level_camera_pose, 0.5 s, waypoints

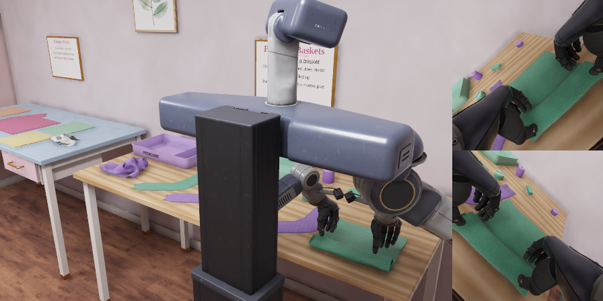R 439 683 1081, -8 100 -5, 46 8 89, 32, tips 15 23 124, 21 71 125, 4 71 125, -13 71 121, -28 73 109. L 311 683 1179, -3 100 -9, -73 -8 -68, 32, tips 15 -24 124, 21 -70 125, 4 -71 125, -13 -70 122, -28 -73 109. Base. Camera 751, -1 32 95, 100 2 0
R610671520492600495546508589032t500500500i500500500m500500500r500500500l500500500 L578671545497600491427492432032t500500500i500500500m500500500r500500500l500500500 B500500500

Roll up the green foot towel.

R608670519496600502546500589033i500499500r500499500 L577670543502600497427500432032t500499500m500501500r500501500l500501500
